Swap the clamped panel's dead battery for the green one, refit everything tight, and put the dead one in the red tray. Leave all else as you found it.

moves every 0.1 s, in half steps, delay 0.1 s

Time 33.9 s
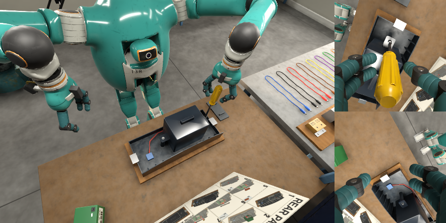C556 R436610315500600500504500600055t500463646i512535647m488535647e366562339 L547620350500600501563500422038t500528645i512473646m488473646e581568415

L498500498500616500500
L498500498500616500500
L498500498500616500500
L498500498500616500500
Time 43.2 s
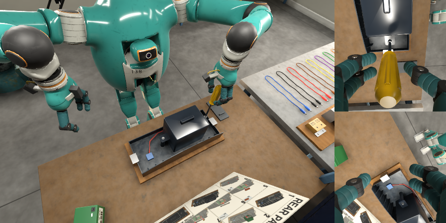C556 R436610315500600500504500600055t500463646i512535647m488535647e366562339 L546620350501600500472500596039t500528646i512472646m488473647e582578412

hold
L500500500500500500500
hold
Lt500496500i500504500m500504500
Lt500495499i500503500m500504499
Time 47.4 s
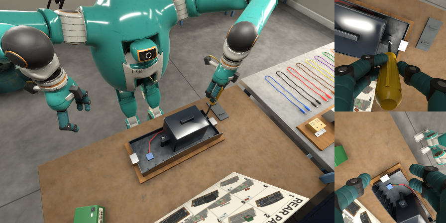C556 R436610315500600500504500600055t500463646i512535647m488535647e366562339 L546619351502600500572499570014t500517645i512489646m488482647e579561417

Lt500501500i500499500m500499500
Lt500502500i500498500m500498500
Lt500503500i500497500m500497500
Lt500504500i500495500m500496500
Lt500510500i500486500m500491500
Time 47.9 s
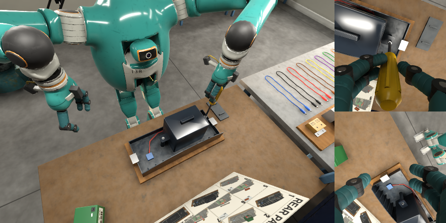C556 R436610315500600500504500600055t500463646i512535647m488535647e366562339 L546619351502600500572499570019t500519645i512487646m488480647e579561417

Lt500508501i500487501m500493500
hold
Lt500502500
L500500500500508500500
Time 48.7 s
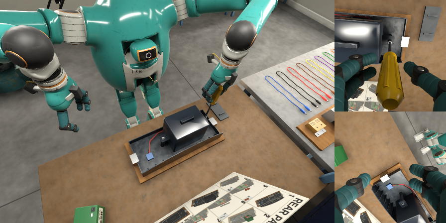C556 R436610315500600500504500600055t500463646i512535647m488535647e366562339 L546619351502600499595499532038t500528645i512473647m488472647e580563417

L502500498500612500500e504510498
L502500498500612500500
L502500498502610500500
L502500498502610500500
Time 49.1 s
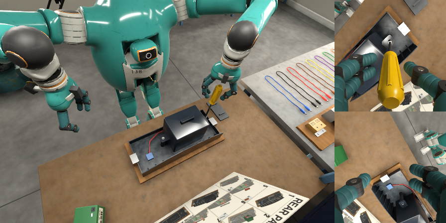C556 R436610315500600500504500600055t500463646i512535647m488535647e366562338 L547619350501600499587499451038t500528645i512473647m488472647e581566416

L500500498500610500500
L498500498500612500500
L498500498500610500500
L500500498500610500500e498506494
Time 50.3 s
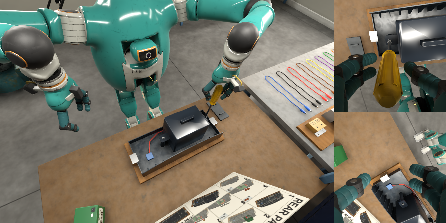C556 R436610315500600500504500600055t500463646i512535647m488535647e366562339 L546619350501600501401501488038t500528645i512473647m488472647e582575413

L500500500500612500500
L500500500500612500500
L500500502500610500500
L500500502500610500500
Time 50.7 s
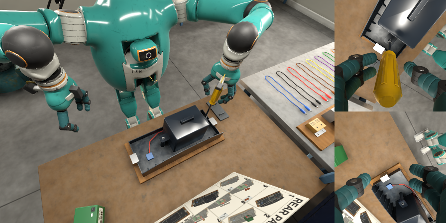C556 R436610315500600500504500600055t500463646i512535647m488535647e366562339 L546619350501600500425501566038t500528645i512473647m488472647e582577413

L502500502500610500500
L502500502502602500500
L500500500502564500500
L500502500500524500500
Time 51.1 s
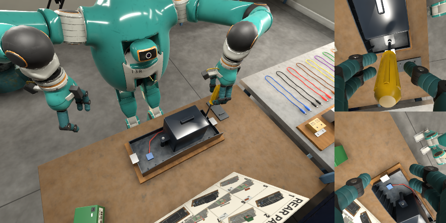C556 R436610315500600500504500600055t500463646i512535647m488535647e366562339 L547619350501600500491500600038t500528645i512473647m488472647e582579412

L500500500
hold
Lt500497500i500503500m500504500
L502500498500500502500t500492498i500507498m500507498
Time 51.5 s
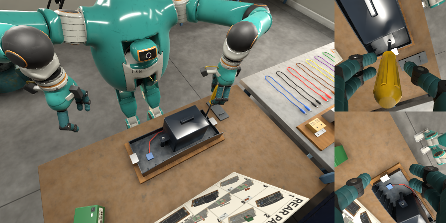C556 R436610315500600500504500600055t500463646i512535647m488535647e366562339 L546619350501600500496500600038t500528645i512473647m488473647e583580412

L502500498500502502500t500497500i500503500m500504500
Lt500491500i500510500m500510500
Lt500494499i500505499m500505499
Lt500479491i500517494m500517494
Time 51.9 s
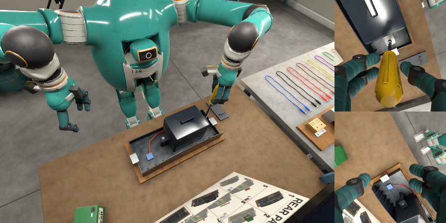C556 R436610315500600500504500600055t500463646i512535647m488535647e366562339 L547619350500600500497500600021t500519645i512482646m488481646e583580412

Lt500496500i500504500m500504500
Lt500490496i500508498m500510497
Lt500476489i500518493m500521492
Lt500465478i500527486m500530485
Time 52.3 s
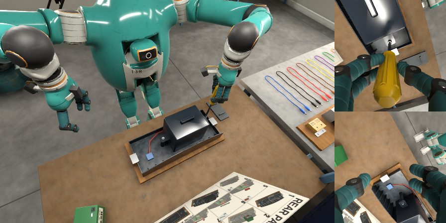C556 R436610315500600500504500600055t500463646i512535647m488535647e366562339 L547619350500600500497500600015t500516644i512486645m488483646e583580412

L500500500500492500500t500467479i500525487
L500500500500452500500t500468480i500525488
L500498500500410500500t500470482i500524489m500529486e498486504
L500498500500390500500t500470483i500523489m500528487
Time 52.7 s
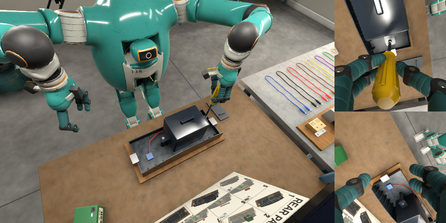C556 R436610315500600500504500600055t500463646i512535647m488535647e366561339 L547619350501600500463500593013t500515643i512486645m488483646e583579413

L498500500500386500500t500471483
L498500498500386500500
L500500498500386500500
L500500498500388500500t500472484i500522489m500527487e498484502
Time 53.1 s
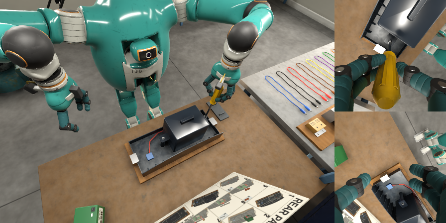C556 R436610315500600500504500600055t500463646i512535647m488535647e366561339 L547619350501600500409501542013t500515643i512486645m488483646e582577413

L500500500500386500500
L500500500500386502500
L500500500500386502500
L500500498500386500500
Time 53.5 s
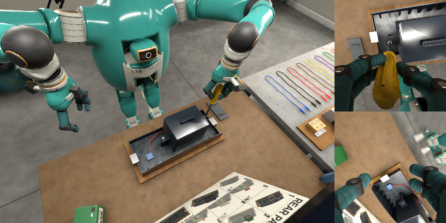C556 R436610315500600500504500600055t500463646i512535647m488535647e366561339 L547619350500600500414500450013t500515644i512486645m488483646e582574414

L500500498500384500500
L500500500500386500500e498482504
L502500500500386500500
L502498500498386500500
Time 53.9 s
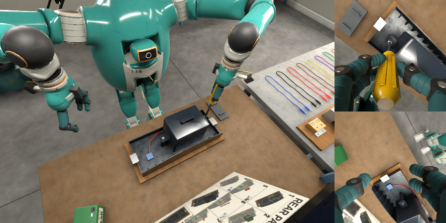C556 R436610315500600500504500600055t500463646i512535647m488535647e366562338 L547619350501600501483501402013t500515643i512486645m488483646e581570414

L502498500498386500500
L500500500500386500500
L500498500500394500500
L500498500500434500500
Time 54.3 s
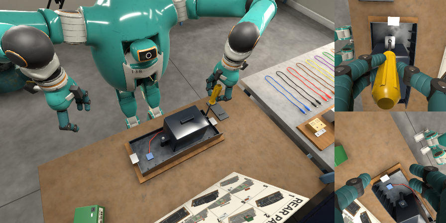C556 R436610315500600500504500600055t500463646i512535647m488535647e366562339 L547619350500600500554500416013t500515643i512486645m488483646e581569415

hold
Lt500474486i500520491m500526488
Lt500480490i500516493m500521491
L502500500t500481492i500515494m500520492
L504500500500500502500
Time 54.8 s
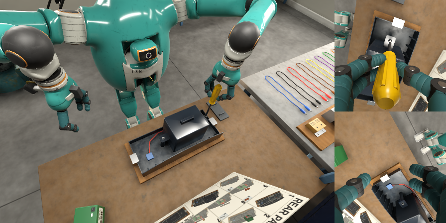C556 R436610315500600500504500600055t500463646i512535647m488535647e366562339 L547619350500600500569500428014t500515644i512486645m488483646e581568415

L506500498t500485494i500511496m500515494
L504500498500500502500t500494498i500504499m500505499
L502500500t500500499i500499500m500499500
Lt500502499i500498500m500498500
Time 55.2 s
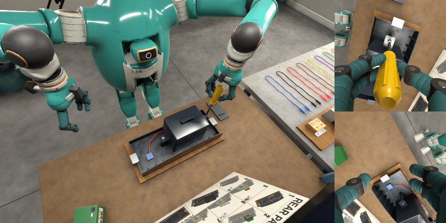C556 R436610315500600500504500600055t500463646i512535647m488535647e366562339 L548619349499600500569501428016t500517645i512486646m488482646e581568415

Lt500503500i500497500m500497500
Lt500503500i500496500m500496500
Lt500509501i500489501m500492500
hold
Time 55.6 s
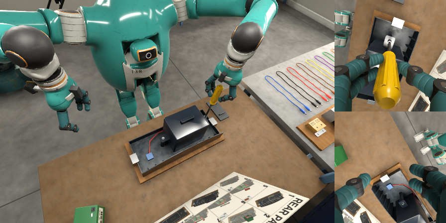C556 R436610315500600500504500600055t500463646i512535647m488535647e366562339 L548619349499600500569501428025t500521644i512481646m488478646e581568415

Lt500507501
Li500496500
L500500500500506500500i500498500
L498500500500540500500e498498498
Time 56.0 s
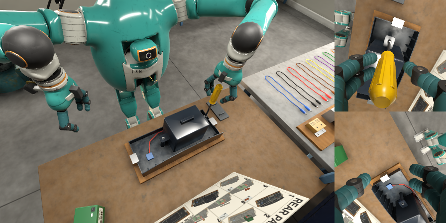C556 R436610315500600500504500600055t500463646i512535647m488535647e366562339 L548619349499600500569501427037t500528645i512474646m488473646e581568415

L496500500500576500500
L496500500500592498500
L498502500500594498500
L498500500498594498500
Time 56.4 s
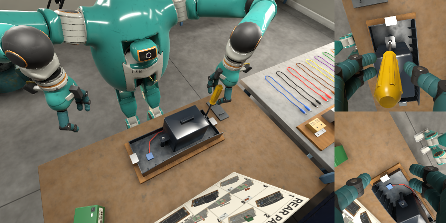C556 R436610315500600500504500600055t500463646i512535647m488535647e366562339 L547619350500600501511501401038t500528645i512473646m488473646e581570414

L496500500498588500500
L496500500500556500500
L500500500500520500500
hold
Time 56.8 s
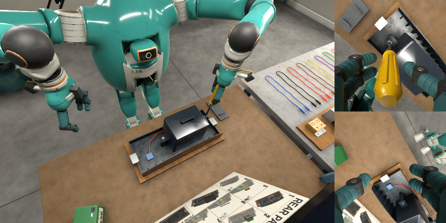C556 R436610315500600500504500600055t500463646i512535647m488535647e366562339 L547619350500600500469500405038t500528645i512473646m488473646e582571414

L500500500
Lt500497500i500504500m500504500
L500500500t500491498i500506499m500507499
L502500500t500497500i500503500m500503500
Lt500491500i500509500m500509500
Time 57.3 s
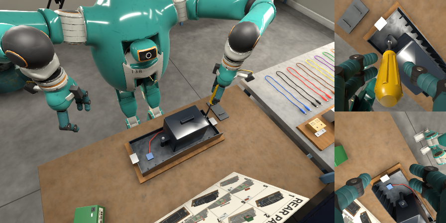C556 R436610315500600500504500600055t500463646i512535647m488535647e366562339 L547619350500600500469500405029t500523645i512477646m488477646e582571414

Lt500497501i500504501m500504501
Lt500496500i500504500m500504500
Lt500496500i500505500m500505500
Lt500486494i500511496m500511496
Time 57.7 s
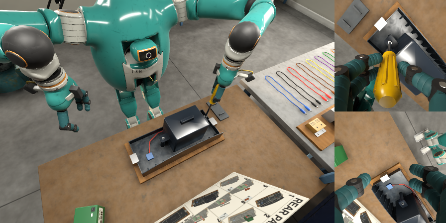C556 R436610315500600500504500600055t500463646i512535647m488535647e366562339 L547619350500600500469500405020t500519645i512482646m488481647e582571414

Lt500472486i500522491m500522491
Lt500466479i500526487m500529486
L500500500500494500500t500471483i500520490m500525488
L500500500500454500500t500476488i500516493m500523490
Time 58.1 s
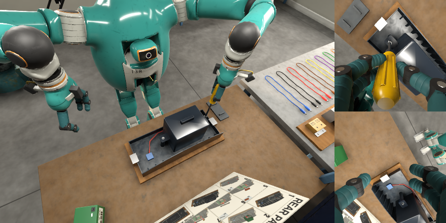C556 R436610315500600500504500600055t500463646i512535647m488535647e366562339 L547619350500600500471500404013t500515644i512487645m488483646e582571414

L500498498500410500500t500482492i500512496m500519493e496484504
L502498500500390500500t500481491i500513495
L502500502502386500500t500478489i500515494m500521491
L500500500502388500500t500477488i500516493m500522490
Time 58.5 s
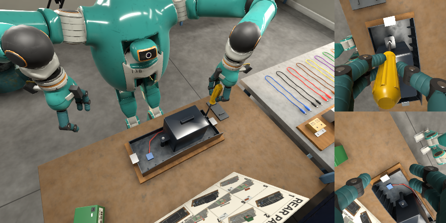C556 R436610315500600500504500600055t500463646i512535647m488535647e366561339 L547619350500600501545501411014t500515644i512486645m488483646e581569415

L500500500500388500500
L500500502500386500500m500522491
L500498502500386500500t500478489i500515494e498480508
L500498502500386500500
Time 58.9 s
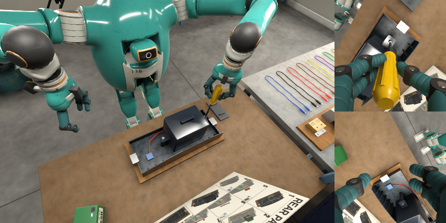C556 R436610315500600500504500600055t500463646i512535647m488535647e366562339 L547619350499600501597501475013t500515644i512487645m488483646e580565416

L500498502500394500500
L500498500498434500500
hold
L500500500500496500500t500481491i500512495m500519492
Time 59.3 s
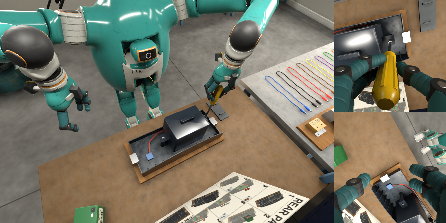C556 R436610315500600500504500600055t500463646i512535647m488535647e366562339 L547619350499600499597501525013t500515644i512487645m488483646e580563417

L500500500t500485494i500509497m500515494
hold
Lm500516494
L500494500m500515494
L500486500
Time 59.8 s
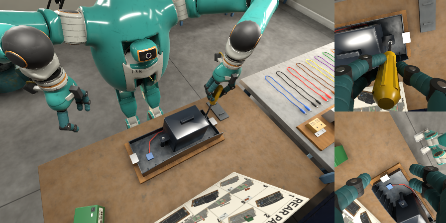C556 R436610315500600500504500600055t500463646i512535647m488535647e366562339 L547619350499600500597501525014t500516645i512486646m488483646e580563417

L498470502
L496458506500508500500t500486494i500508497
L494446514500546500500
L492442520502588498500t500483492i500510496m500517493
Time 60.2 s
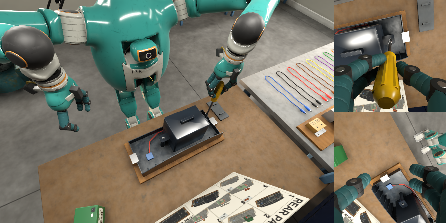C556 R436610315500600500504500600055t500463646i512535647m488535647e366562339 L547612351499600500598501518014t500516645i512486646m488483646e580560418

L482442518500606498500t500481491i500512495m500519492
L470446511500610500500t500480491i500513495e488484492
L458460497500610500500
L450474483500610500500m500520492
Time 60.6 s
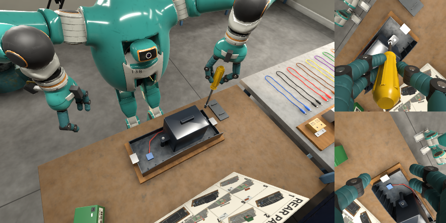C556 R436610315500600500504500600055t500463646i512535647m488535647e366562338 L543601354500600500588500452014t500515645i512487645m488483646e578558418

L443488473500610500500
L443496467500610500500e465504451
L443500467500610500500e459492457
L443500467500610500500e459496459
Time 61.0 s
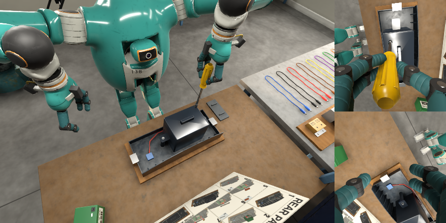C556 R436610315500600500504500600055t500463646i512535647m488535647e366562339 L530597348500600501513501401013t500515645i512487646m488483646e569558406

L445502467498608500500e459502457
L445502467498610500500e457496461
L443498467498610500500t500481491i500511495m500519492e453496461
L443500467500608500500e453508459
